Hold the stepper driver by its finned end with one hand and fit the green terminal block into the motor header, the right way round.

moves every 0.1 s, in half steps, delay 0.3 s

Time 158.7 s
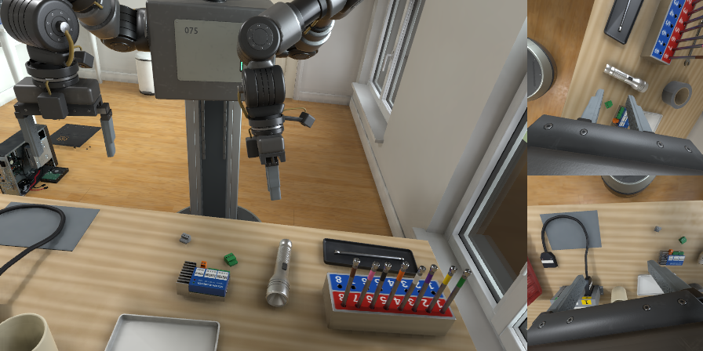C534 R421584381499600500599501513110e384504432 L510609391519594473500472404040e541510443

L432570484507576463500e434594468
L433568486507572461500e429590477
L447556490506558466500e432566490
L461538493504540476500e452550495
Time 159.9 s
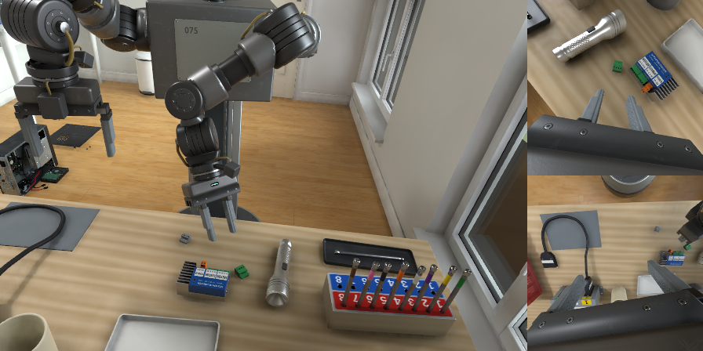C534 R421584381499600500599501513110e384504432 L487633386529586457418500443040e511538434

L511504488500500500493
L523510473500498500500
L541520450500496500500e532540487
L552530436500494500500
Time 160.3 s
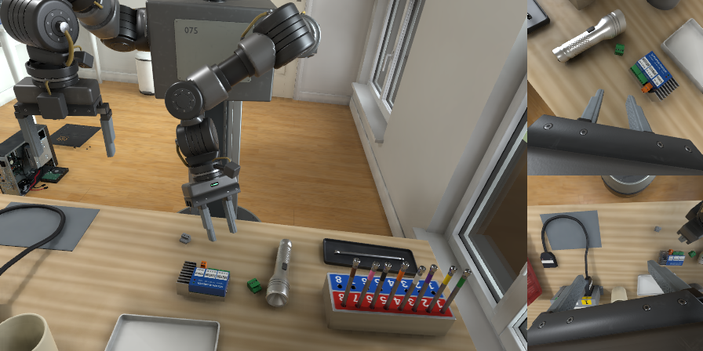C534 R420584381500600500599500513110e384504432 L487633386529586458418500443040e511538434

L549540440500494500500
L536542453e516554492
L521536474e516548493
L511524486e513530497
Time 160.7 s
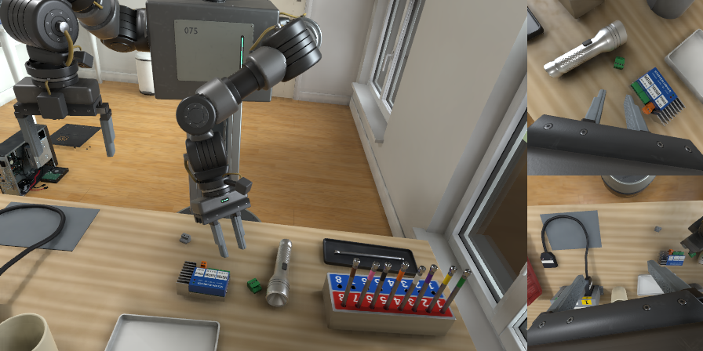C534 R420584381500600500599500513110e384504432 L494638376531586459419501441033e515544432

hold
hold
hold
L500500500500500500467
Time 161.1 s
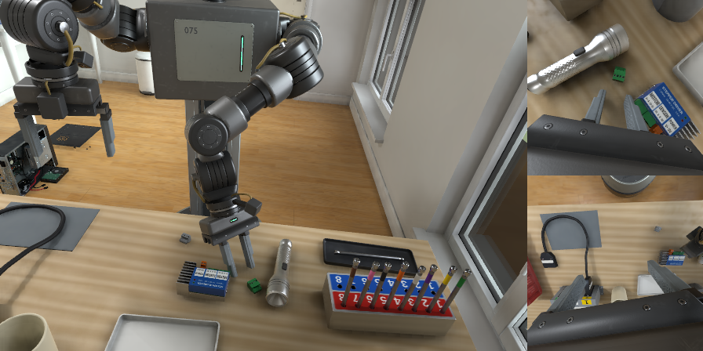C534 R420584381500600500599500513110e384504432 L498644371531586459420500440033e518553431

hold
hold
hold
hold
hold
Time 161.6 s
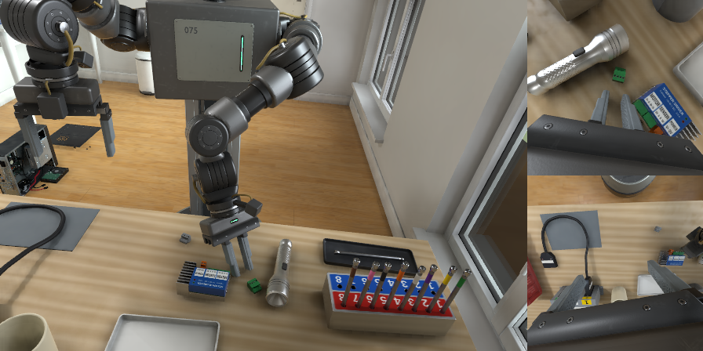C534 R420584381500600500599500513110e384504432 L498644371531586459420500440015e518553431

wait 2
L506488493501500502514
L511474486501502502532
L517466481501504502500
L514470485
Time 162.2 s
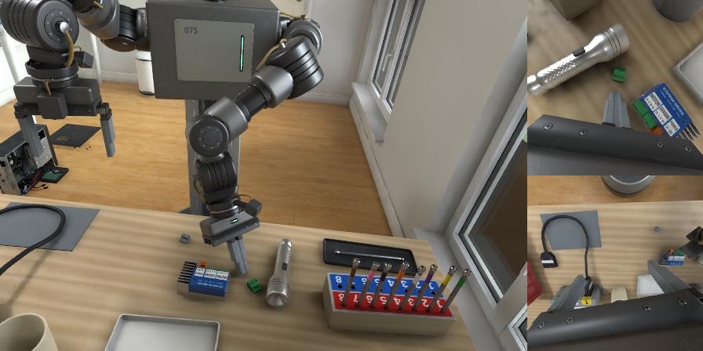C534 R420584381500600500599500513110e384504432 L498644371531586459420500440000e518553431

L511478488
L506488493
hold
hold
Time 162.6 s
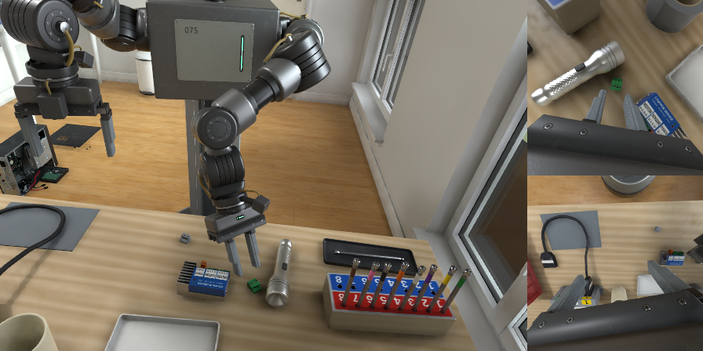C534 R421584381499600500599501513110e384504432 L501638368529587459419500442032e521550431

hold
L506516493500502500500
L512532484e505540495
L514540483
L511532486
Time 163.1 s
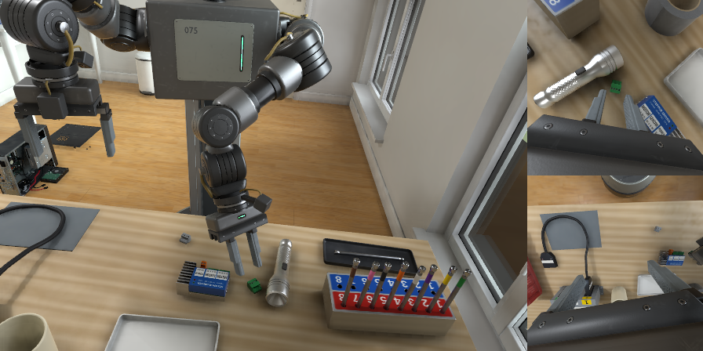C534 R420584381500600500599500513110e384504432 L502637367529587459419500442032e521549431

L506518493500500500500
hold
hold
L500498500500500500468
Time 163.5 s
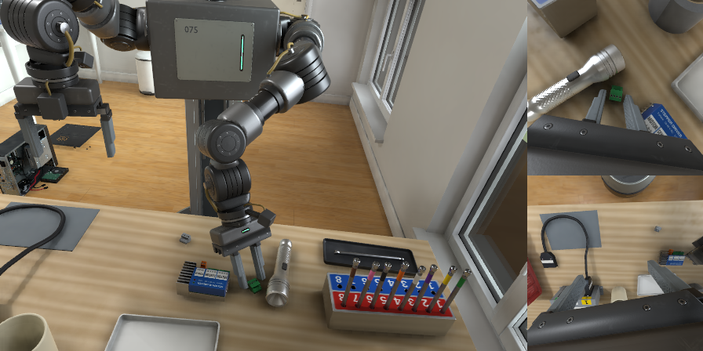C534 R421584381499600500599501513110e384504432 L504644364529587459418500442032e522555430

hold
hold
L500500500
hold
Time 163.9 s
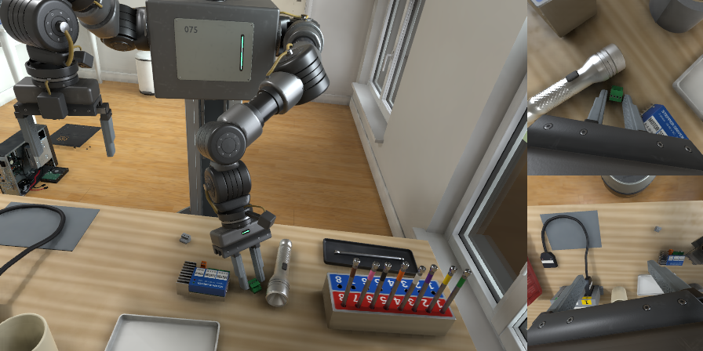C534 R420584381500600500599500513110e384504432 L504644364529587459418500442021e522556430

hold
R516514493499488494466 L500484500
R534532487497470487500 L500464500
R564562474491446475500e482558471 L498434501500504500500
R586584465486426466500e481580460 L494422507502514500500
R602598458479414460500 L485436519504536501500
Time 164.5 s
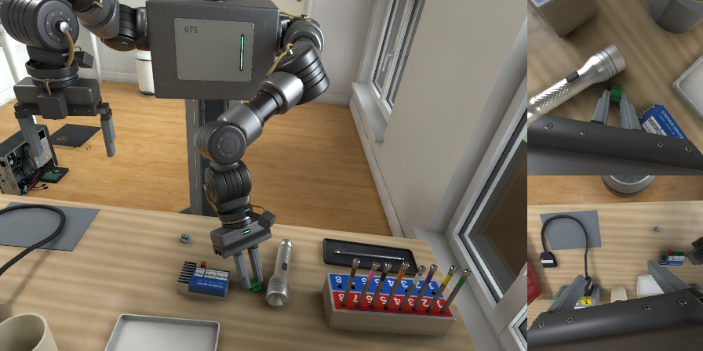C534 R421585381500600500599500515109e384504432 L504644364529587459418500442019e522556430

R609600456473410459500 L476466533506560501500
R613600455465410459500 L467496546503580503500
R611600456458414459500 L466508549500588502500e596470512
R600600458456422461500 L471512543498574501500
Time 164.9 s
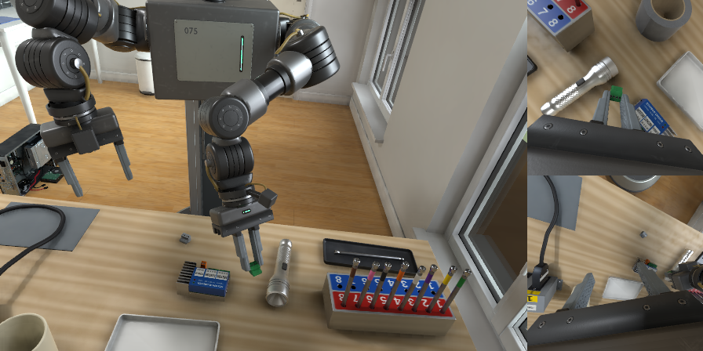C534 R436599375521598497582485556076e381517425 L503631365525587457413500451019e527545431

R586600465458434468500 L478508532498552501500
R557584475469456476500 L486504515498526501500
R532560487480478487500e515552489 L495502505
R512532495491492494500 L500502502500502500500
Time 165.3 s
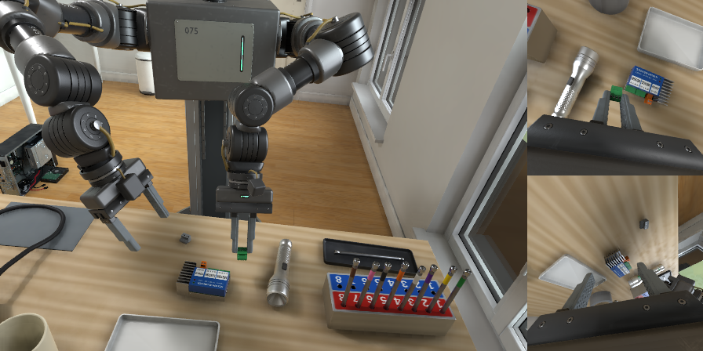C534 R454616368545589495540486591076e383536418 L497631373503587451400500495019e543539432

R504514499
hold
R500502500
hold
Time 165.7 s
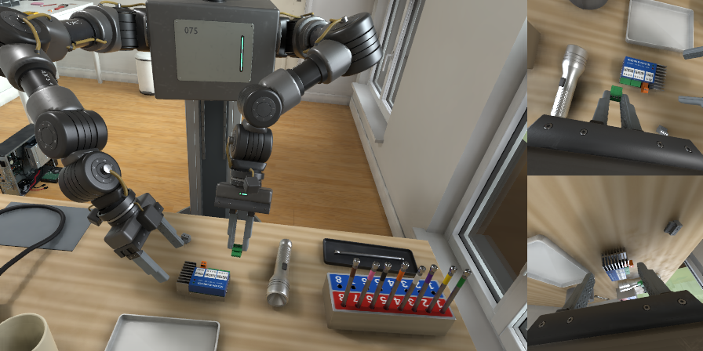C534 R465631363558581493512500599076e386548415 L495632375494587451401500512019e547539433

hold
hold
R510514500500500500496 L491510502
R523530499 L483522502
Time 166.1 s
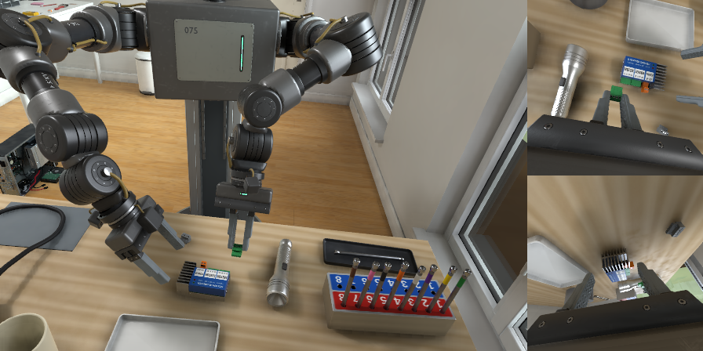C534 R465632363558581493512500599076e386548415 L495632376494587451401500512019e547539433

R535548498 L475536500
R540552497 L474542496
R531544497 L481536493
R521526499 L492522492
R508510500498500500500 L497508493
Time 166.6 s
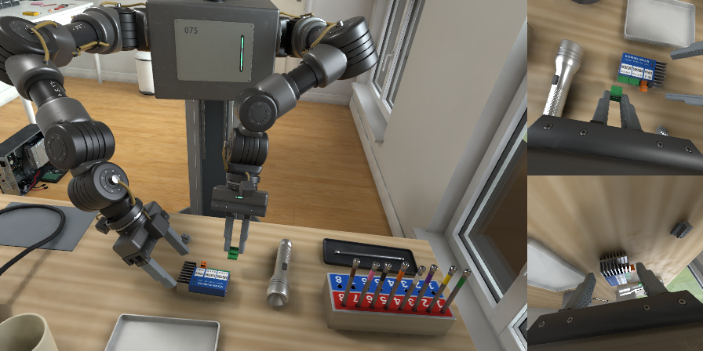C534 R468636363558581493512500599072e390552414 L492635376494587451401500512019e544542432

hold
hold
R500500500500500500460
R500500500500500500460
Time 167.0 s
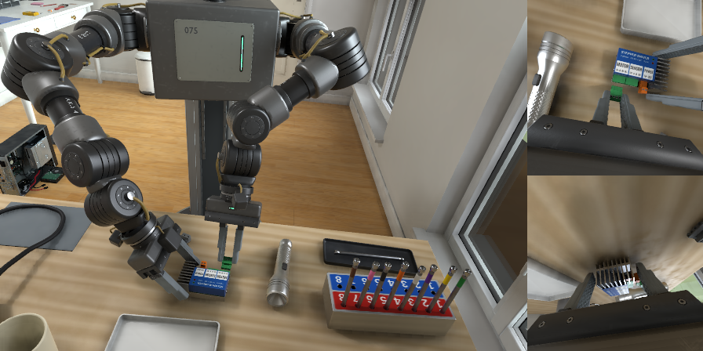C534 R473643363558581493512500599072e395558413 L490640374494587451401500512019e541546431

R500498500500500500460
R500498500
hold
hold
R500500500500500500460
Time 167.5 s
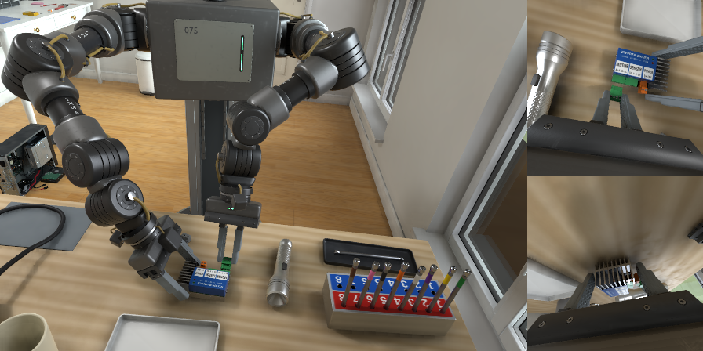C534 R473643363558581493512500599072e395558413 L490640374494587451401500512019e541547431

R500500500500500500460
R500500500500500500490
R500500500500500500490
R500500500500500500490
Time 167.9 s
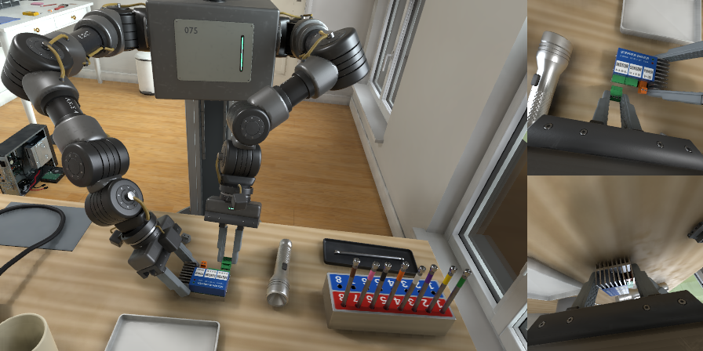C534 R473643363558581493512500599056e395558413 L490640374494587451401500512019e541547431

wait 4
L501498496
L500498492500498500500
L500498492
L497500495
R501500502500498500500 L499500496
R501500504 L500498492498500500500
R504502509502494499500 L501498488496500501500
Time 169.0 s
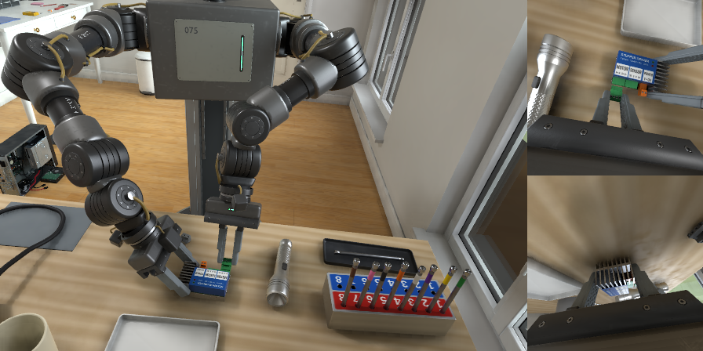C534 R473643363558581493512500599056e395558413 L490640373494587451401500511019e540547431

R505504514504492499500 L499496485
L499496485
hold
R505504515
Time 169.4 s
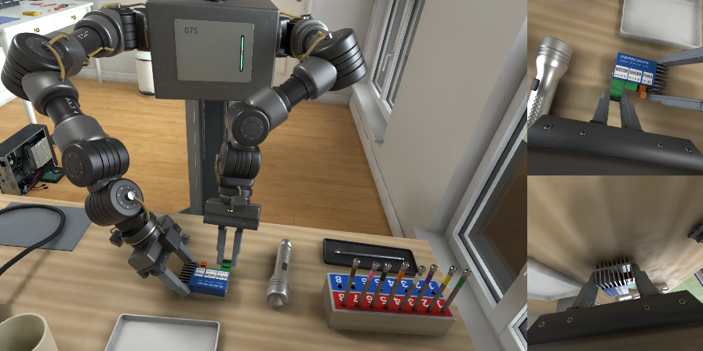C534 R473643363558581493512500599056e395558413 L490640372494587450401500512019e540547431

hold
hold
R513502522505486497500 L493496486493500503500
R518500527505484495500 L488496483493502504500
R524500530505480495500 L486496480493506504500
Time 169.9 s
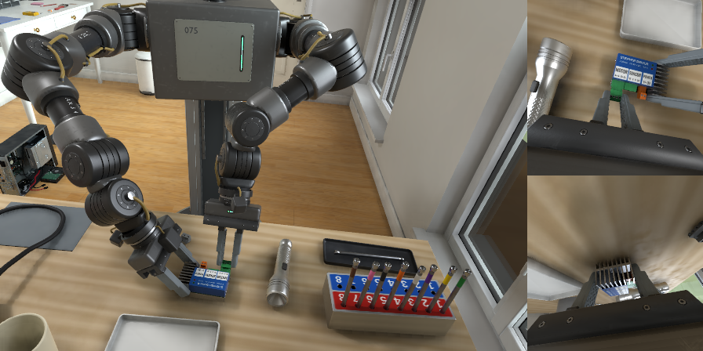C534 R473643363558581492513500599056e395558413 L490640372494587451401500512019e540547431

R527500533506478493500 L485496478492510506500
R527498535506476493500 L483496477492500506500
R527498535506476493500 L478496478492492506500
L478496478493498504500
R526500531 L482496479493510504500
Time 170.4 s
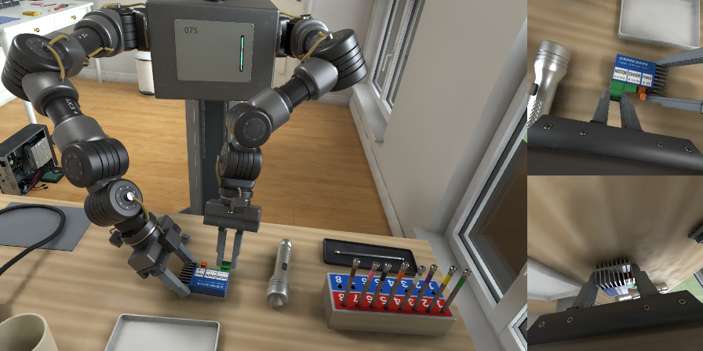C534 R473643363559581493511500599056e395558413 L490640371493587451401500514019e540547431

L484496480492510506500
L484496482492502506500
hold
hold
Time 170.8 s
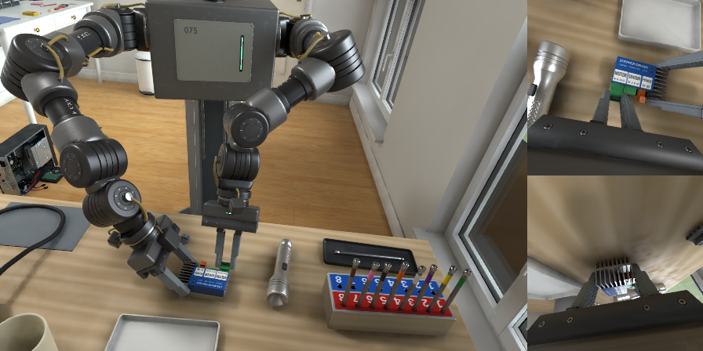C534 R473643363559580494509500600057e395558413 L489640370494587451401500513019e539548431

hold
hold
R526500529 L483496484
R523500524 L487496487495500505500
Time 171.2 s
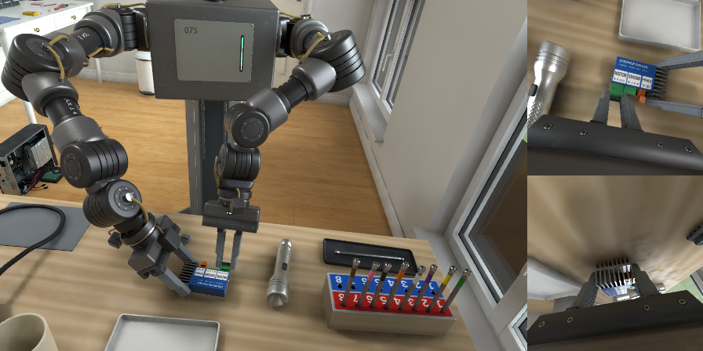C534 R473643363559580494509500600057e395558413 L489640370494587451401500512019e539548431

R517500516503488495500 L490498489
R508500508500494498500 L493498494497500503500
R506500501500502498500 L496500499500502502500
R501500496500508500500 L497500505
R501500496498508500500
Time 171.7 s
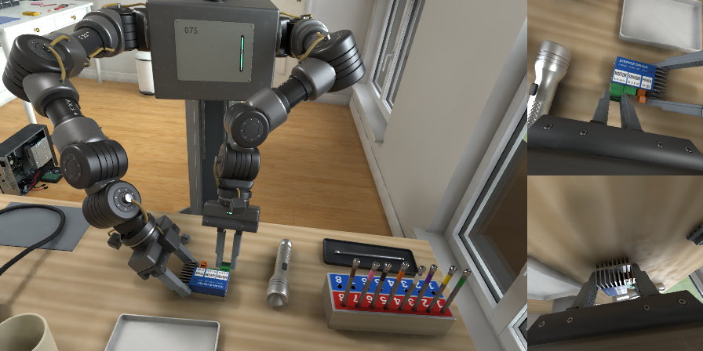C534 R473643363560580495508500600057e395558413 L489640371495587451401500511019e539548431

R499500496e500492500
L497500503502502500500
hold
hold
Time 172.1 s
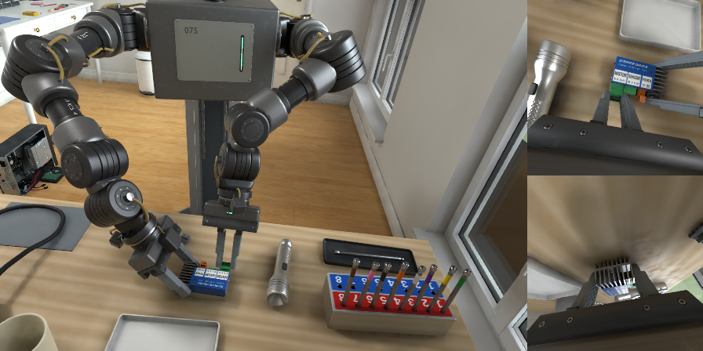C534 R473643363559580493511501599056e394558413 L489640371494586450401500511019e540548431

R500500498500502500500 L500500502500500500515
R500500500500500500518
Le498492501
hold
L500498498
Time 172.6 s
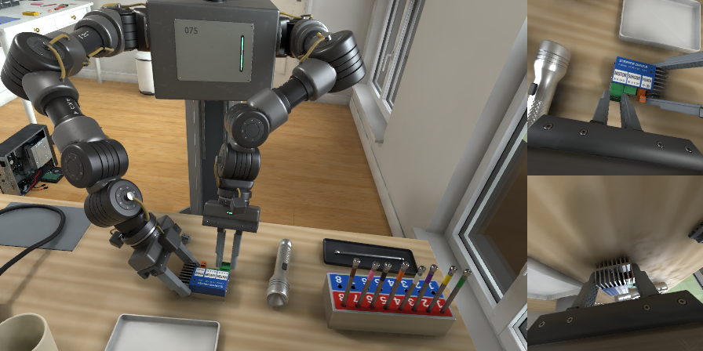C534 R473643363559580493511501599056e395557413 L489640371494587450401500511019e540548431

R498498500 L502498500500500500510
R494490501 L503492507
R485478503 L503482515
R472456506500500500503 L506460528
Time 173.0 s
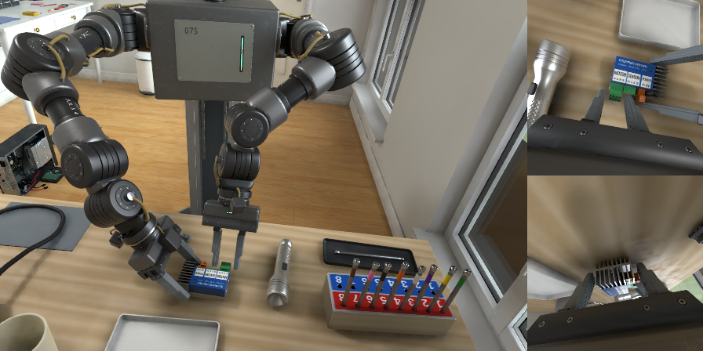C534 R473643363559580493511501599074e395557413 L489640371494586450401500512034e539547431

R463438508 L510440537
R464418504 L518420543
R474414504 L523416542
R487426503 L521430532
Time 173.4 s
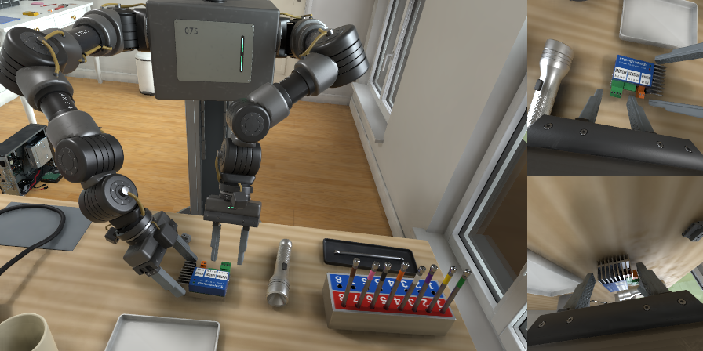C534 R470639363559580493511501599074e392554414 L490637373494586450401500512044e541544431

R496448501 L518452521
R500474500 L508476510
hold
R500500500
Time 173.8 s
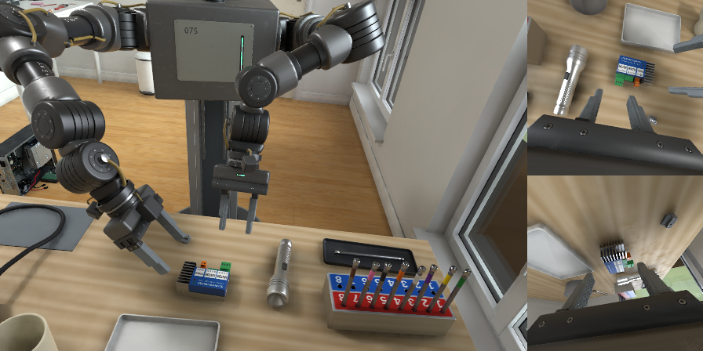C534 R465624364560580492511501599077e384544416 L493622381494586450401500512044e548532435

L500500500
hold
hold
hold
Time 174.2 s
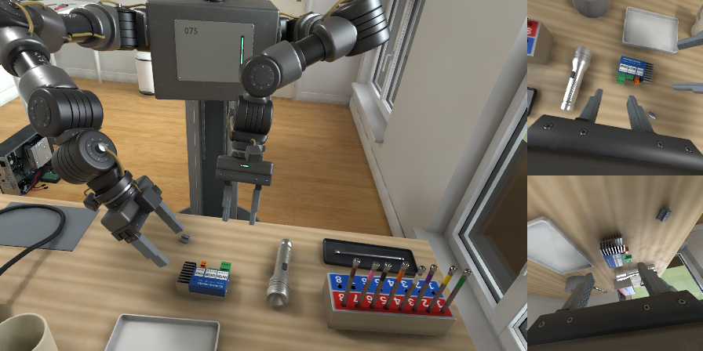C534 R465621364559580493511501599077e384542416 L494619382494586450401500512044e549530436

hold
hold
hold
hold
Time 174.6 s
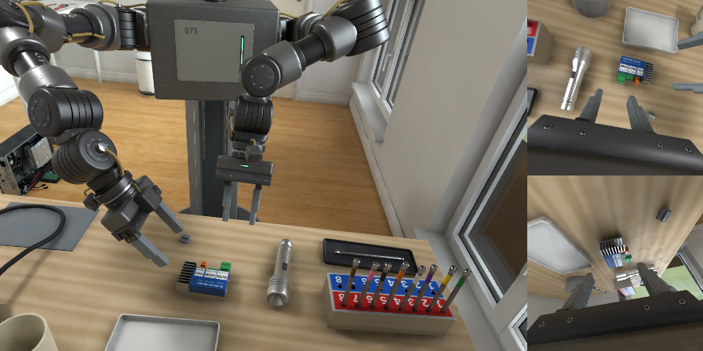C534 R465621364559580493511501599077e384542416 L494619382494586450401500512044e549530436

hold
hold
hold
hold
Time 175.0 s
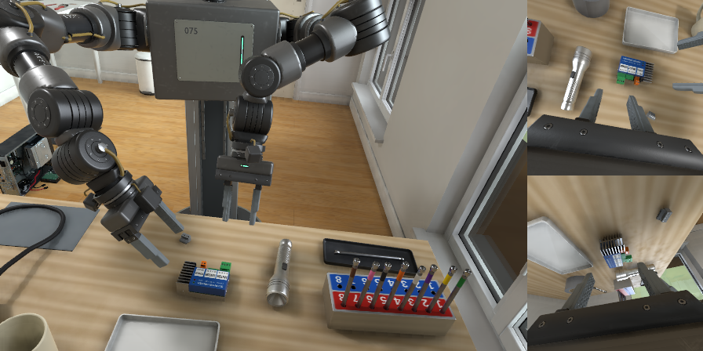C534 R465621364559580493511501599077e384542416 L494619382494586450401500512044e549530436

done
